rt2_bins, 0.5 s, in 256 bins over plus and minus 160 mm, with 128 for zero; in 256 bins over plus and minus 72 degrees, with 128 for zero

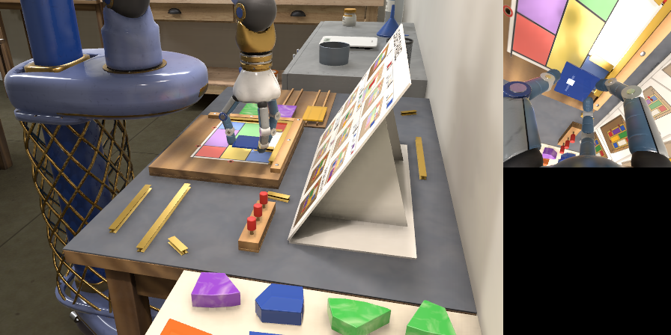R 440 -232 57, 0 1 -100, 100 1 0, 49, tips 0 -52 147, 18 13 147, -19 13 148. Base. Camera 665 -1079 435, -24 86 -45, 97 26 -2

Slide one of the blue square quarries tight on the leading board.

0 127 128 107 128 128 127 194 128 128 128 128 128 128 128 128 128 128 128 128
